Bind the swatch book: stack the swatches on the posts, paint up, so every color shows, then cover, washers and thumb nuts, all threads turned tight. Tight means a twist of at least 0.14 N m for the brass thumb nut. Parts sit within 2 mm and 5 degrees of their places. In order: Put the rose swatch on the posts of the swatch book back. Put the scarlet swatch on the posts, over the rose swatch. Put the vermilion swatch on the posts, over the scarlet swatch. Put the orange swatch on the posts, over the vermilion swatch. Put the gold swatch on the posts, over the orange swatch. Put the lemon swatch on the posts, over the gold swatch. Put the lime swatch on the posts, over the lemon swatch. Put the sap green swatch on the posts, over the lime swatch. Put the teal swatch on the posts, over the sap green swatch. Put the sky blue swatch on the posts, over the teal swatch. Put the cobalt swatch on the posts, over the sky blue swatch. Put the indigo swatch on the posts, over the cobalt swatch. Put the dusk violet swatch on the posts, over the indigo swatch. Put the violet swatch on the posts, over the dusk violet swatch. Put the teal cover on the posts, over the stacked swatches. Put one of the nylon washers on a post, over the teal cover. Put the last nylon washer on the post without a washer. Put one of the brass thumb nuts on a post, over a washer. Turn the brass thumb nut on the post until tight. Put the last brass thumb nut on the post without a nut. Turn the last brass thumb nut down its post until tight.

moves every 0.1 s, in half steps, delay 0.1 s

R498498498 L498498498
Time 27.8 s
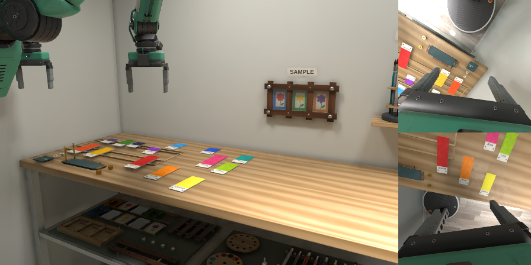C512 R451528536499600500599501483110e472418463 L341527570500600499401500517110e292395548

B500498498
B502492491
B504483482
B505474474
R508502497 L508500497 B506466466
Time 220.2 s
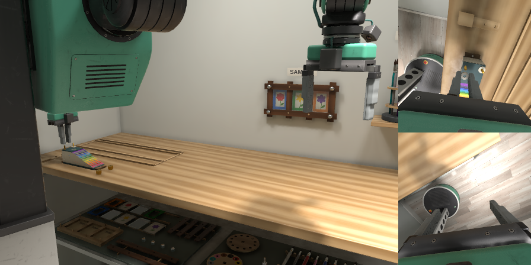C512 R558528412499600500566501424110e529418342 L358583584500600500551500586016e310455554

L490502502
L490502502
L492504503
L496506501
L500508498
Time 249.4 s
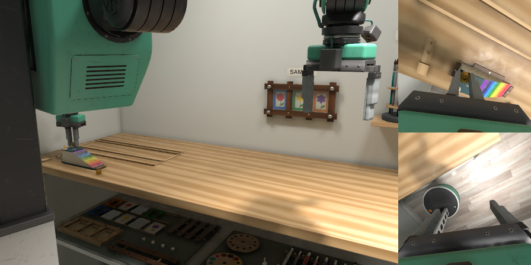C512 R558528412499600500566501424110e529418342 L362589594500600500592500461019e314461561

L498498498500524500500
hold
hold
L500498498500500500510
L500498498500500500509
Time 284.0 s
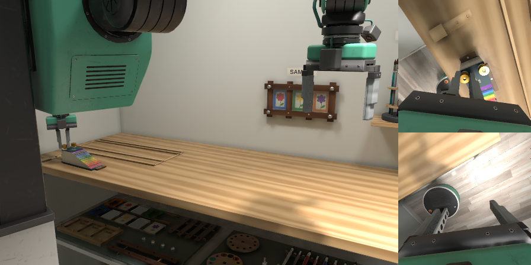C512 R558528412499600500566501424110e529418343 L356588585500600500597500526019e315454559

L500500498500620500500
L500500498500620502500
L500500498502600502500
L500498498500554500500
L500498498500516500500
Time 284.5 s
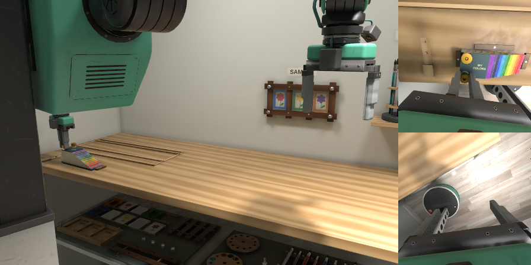C512 R558528412499600500566501424110e529418343 L356588585500600500574500432019e316453561

hold
hold
L500498498500500500510
L500498498500500500509
hold
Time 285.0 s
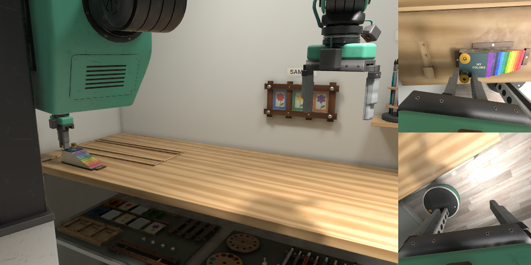C512 R558528412499600500566501424110e529418343 L356588585500600500572500430029e317452561

hold
L498500498500482500500
L498500498500436500500e491506491
L500498498500396498500
L500498498500382498500
L500498498500382498500
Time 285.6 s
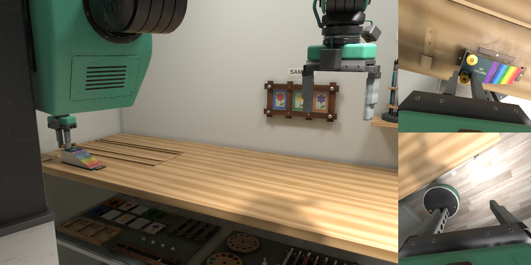C512 R558528412499600500566501424110e529418342 L356588585500600500594500467028e315453560

L500498498500382500500
L500498498500380500500e493508495
L500498498500380498500
L498500498500382498500
L498500498500380498500e493508493
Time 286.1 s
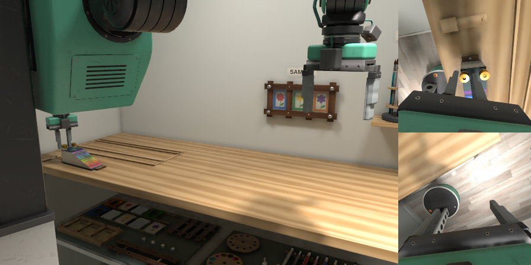C512 R558528412499600500566501424110e529418343 L356588585500600500571500571028e314454559

L500498498500382498500
L500498498500380498500
L498498498498380500500
L500498498498380498500e493510493
L500498498500382498500
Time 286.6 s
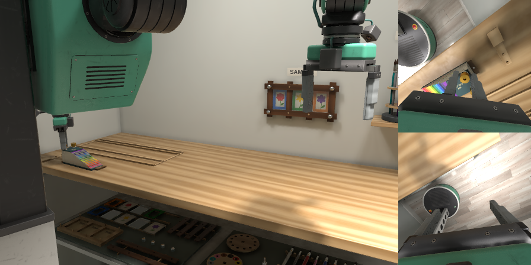C512 R558528412499600500566501424110e529418343 L356588585500600500467500594028e313456558

L500498498500382498500
L497500496500382498500
L498500498500380500500e491510491
L500498498500380500500
L500498498500380498500
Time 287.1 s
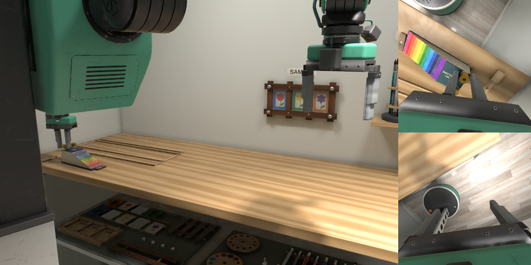C512 R558528412499600500566501424110e529418343 L356588585500600500401500511028e310458556

L500498498500382498500
L500498498500382498500e495508495
L500498498500400498485
L498498498500444498500
hold
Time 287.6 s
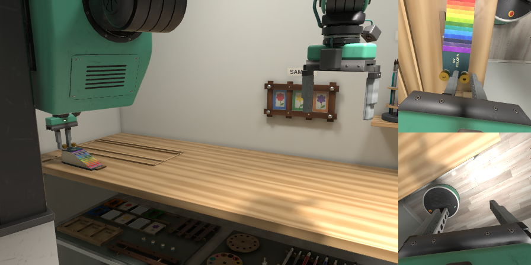C512 R558528412499600500566501424110e529418343 L356588585500600500443500418025e309459554

hold
L500500498500520502500
L500500498500566502500
L500500498500604500492e505498505
L500500498502616500500
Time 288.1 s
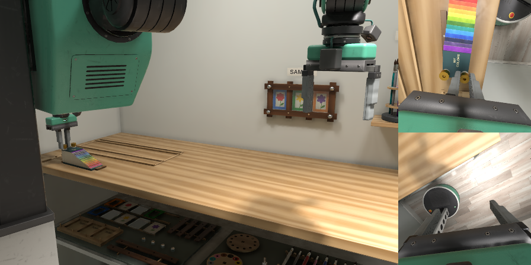C512 R558528412499600500566501424110e529418343 L356588585500600500431500427019e309459555

L500500498502618502500
L500500500500620502500e505494507
L500500500500620502500
L500500500500620502500
L500500498500618502500e505496505
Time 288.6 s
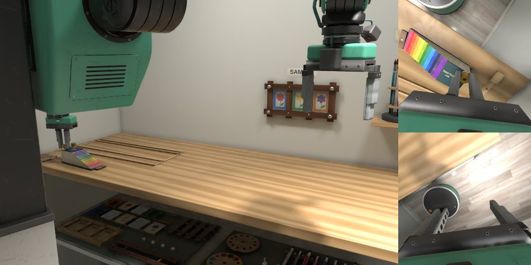C512 R558528412499600500566501424110e529418343 L356588585500600500404500529019e311457556

L500500498500618502500
L500500498500618502500
L500500498502620502500
L500500498502620502500e503498504
L500500498500618502500
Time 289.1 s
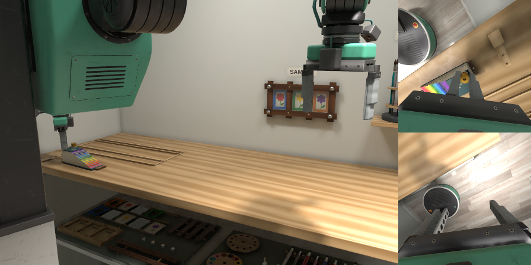C512 R558528412499600500566501424110e529418343 L356588585500600500485500599019e313455558

L500500498500618502500
L502500498500620502500
L502500498500620502500e503496504
L501500496500620500500
L499500496500620500500
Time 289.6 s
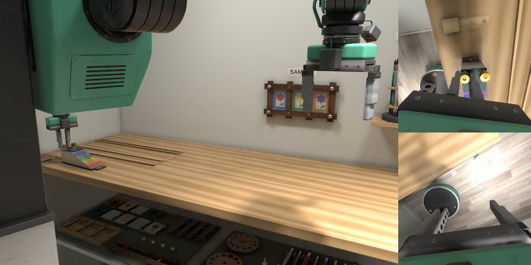C512 R558528412499600500566501424110e529418343 L356588585499600500583500556019e314455559

L499500496500618500500
L499500496500618502500
L499500496502620502500e502498502
L500500498500602500500
L500500498500554500500
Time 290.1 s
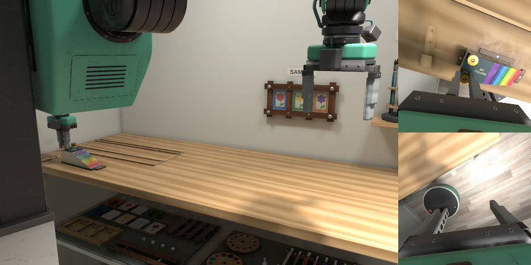C512 R558528412499600500566501424110e529418343 L356589585500600500587500450019e316453561

L500500498500516500500
hold
hold
L500500498500498500510
L500500498500498500509
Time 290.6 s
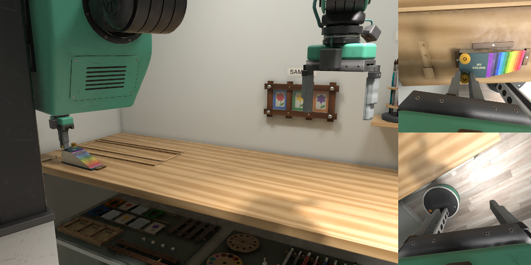C512 R558528412499600500566501424110e529418342 L356589585500600500572500430019e316453561

hold
L498498498
L498498498500482500500
L498498498500436500500
L500498498500398500500
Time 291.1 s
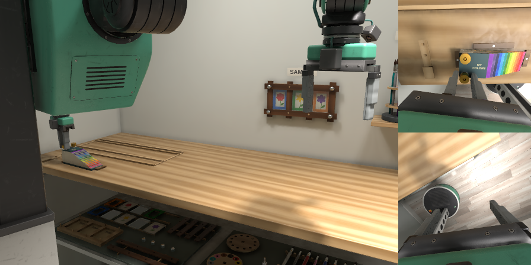C512 R558528412499600500566501424110e529418342 L356589585500600500576500435028e316453561

L500498498500382498500
L500498498500380498500e488508490
L498498498500382498500
L500498498500382500500
L497498496500380500500
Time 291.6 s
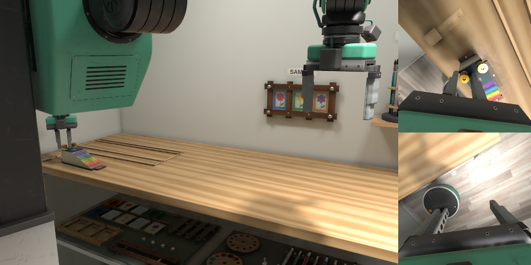C512 R558528412499600500566501424110e529418342 L356589585501600500594499533028e314454559

L500498498500380498500
L500498498500380498500e491508491
L500500498500382498500
L500498498500382498500
L498498498500380498500
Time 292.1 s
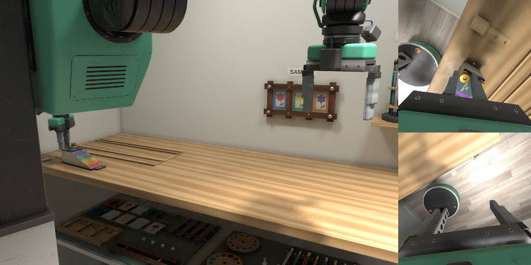C512 R558528412499600500566501424110e529418343 L356589585500600500511500599028e313456558

L500498498500380500500
L500500498498380498500e491510491
L500500498500380498500
L498498498500380498500
L498498498500382498500
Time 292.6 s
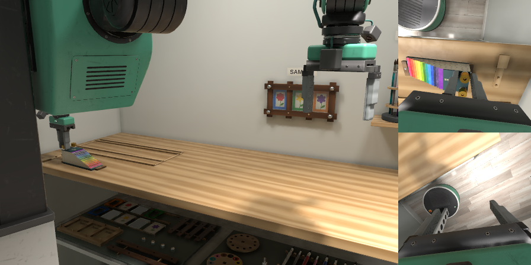C512 R558528412499600500566501424110e529418343 L356589585500600500415500553028e311457556

L500498498500382498500
L500498498500382498500e495510495
L500498498500382498500
L500498498500380498500e493508493
L500500498500400498485
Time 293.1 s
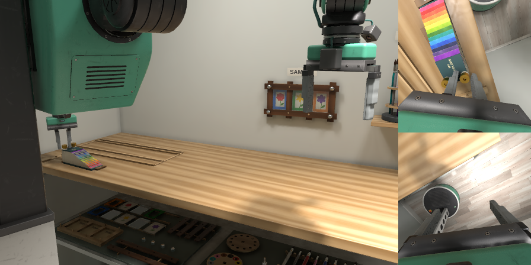C512 R558528412499600500566501424110e529418343 L356589585500600500415500447028e310459555

L498500498500446500500
L500498498500484500500
L500498498
L500498498500518500500
L500498498500564500500
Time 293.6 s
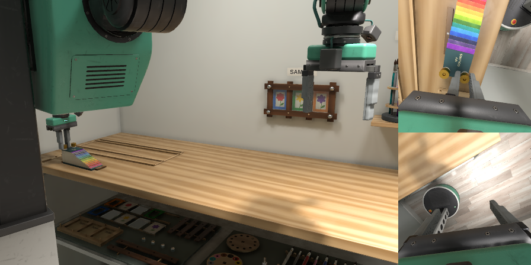C512 R558528412499600500566501424110e529418343 L356589585500600500449500414020e309459554

L500498498500604500490e502498502
L500498498500618502500
L500498498502618502500
L500498498502618502500
L500498498500618502500e503496504
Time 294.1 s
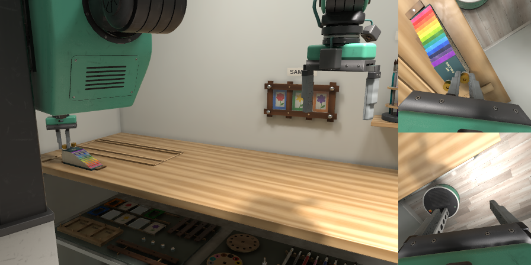C512 R558528412499600500566501424110e529418343 L356589585500600500401500485019e310458555

L500498498500620502500
L500498498500620502500
L500498498500620502500
L500498498502618502500
L500498498502618502500e505498505
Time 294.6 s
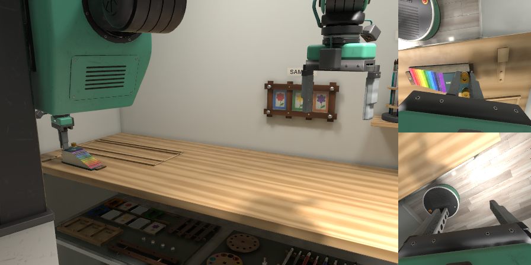C512 R558528412499600500566501424110e529418343 L356589585500600500444501583019e312457557

L500498498502620502500
L500498498502620502500
L502498498502620502500e507498507
L502498498502620502500
L502498498502620502500
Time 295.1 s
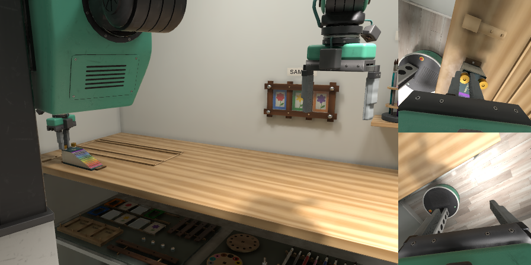C512 R558528412499600500566501424110e529418343 L356589585500600500550500587019e314455559

L502498498500620502500e505498505
L500498498500620502500
L500498498500618500500
L500498498500618500500
L500498498502620502500e502498502
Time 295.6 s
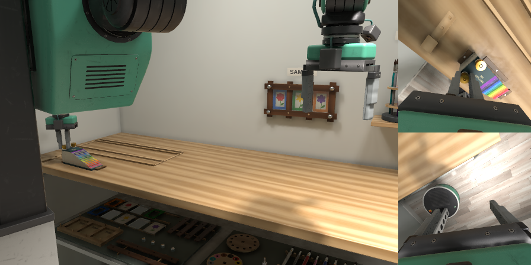C512 R558528412499600500566501424110e529418343 L356589585500600500600500492019e316454561

L500498498502602502500
L500498498500554500500
L500498498500516500500
hold
hold
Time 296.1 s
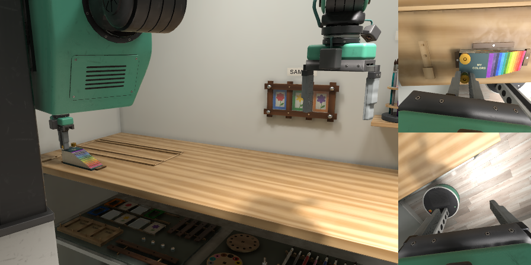C512 R558528412499600500566501424110e529418343 L356589585500600500572500430019e316453561

L500498498500498500510
L500498498500498500509
hold
hold
L498500498500484500500
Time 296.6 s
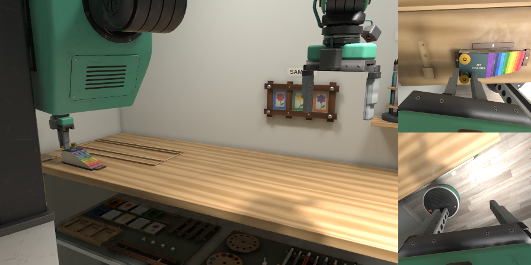C512 R558528412499600500566501424110e529418343 L356589585500600500572500431028e316453561

L498498498500440500500
L500498498500404500500
L500498498500390498500
L500498498500390498500e491508491
L498498498500388500500
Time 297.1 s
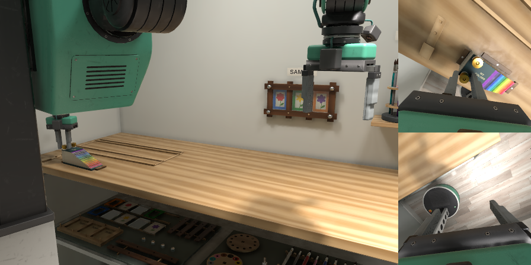C512 R558528412499600500566501424110e529418343 L356589585500600500600500495028e316454561

L500498498500388500500
L499500496500388498500
L500500498500388498500
L500498498500388498500e491508491
L498498498500390498500
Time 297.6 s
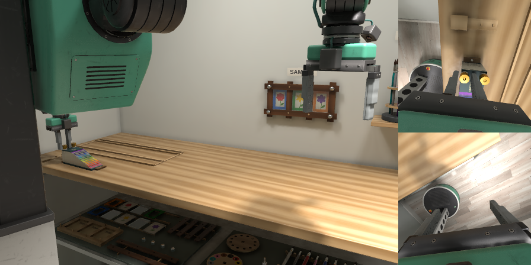C512 R558528412499600500566501424110e529418343 L356589585500600500554500584028e314455559

L498498498500390498500
L498498498500388500500
L500498498500388500500
L500498498500388498500e495508495
L500498498500388498500
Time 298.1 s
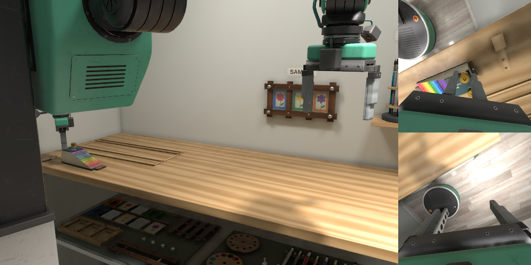C512 R558528412499600500566501424110e529418343 L356589585500600500454500589028e313456558

L500498498500388498500
L500500498500390498500e493510493
L500498498500390498500
L498498498500388498500
L498498498500406498485
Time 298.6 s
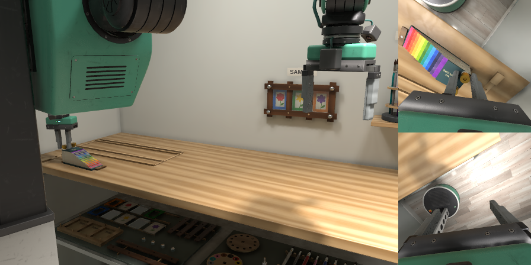C512 R558528412499600500566501424110e529418343 L356589585500600500400500504028e311458556

L500498500500448498500
L500498498
hold
L500500498500518500500
L500500498500562502500e500502502
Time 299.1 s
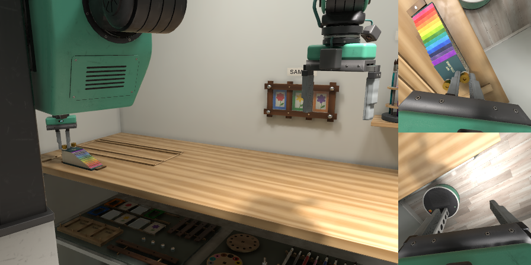C512 R558528412499600500566501424110e529418343 L356589585500600500404500472020e310458555

L500500498500598502490
L500500498500612500500
L500500498500612500500
L500500498500614502500
L500498498502612502500e502500502
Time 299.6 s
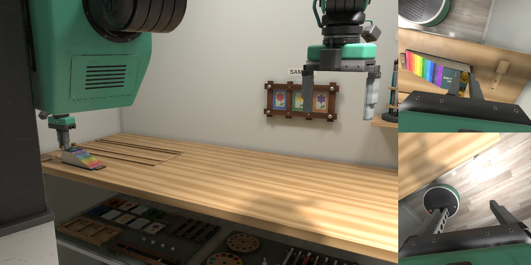C512 R558528412499600500566501424110e529418343 L356589585500600500420501560019e312457557

L500498498502612502500
L500498498502612502500
L500498498502614502500
L500498498500602502500
L500498498500572502500
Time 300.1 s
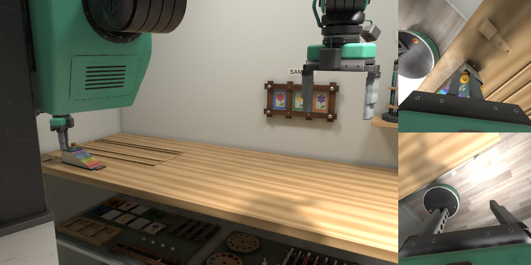C512 R558528412499600500566501424110e529418343 L356589585500600500513500599019e313456558

L500498498502546500500e500500500
L500498498502538500500
L500498498502538500500
L500498498500538500500
L500498500500548502500
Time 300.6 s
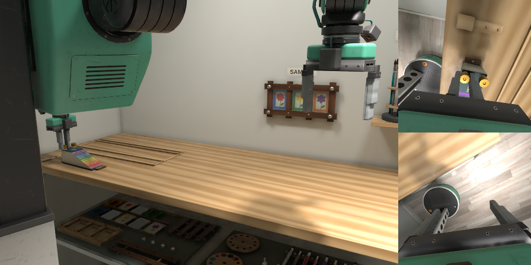C512 R558528412499600500566501424110e529418343 L356589585500600500555500584019e314455559

L500498498502578502500e500500500
L500500498502602500500
L500500498500610500500
L500498498500612502500
L500500498502614502500
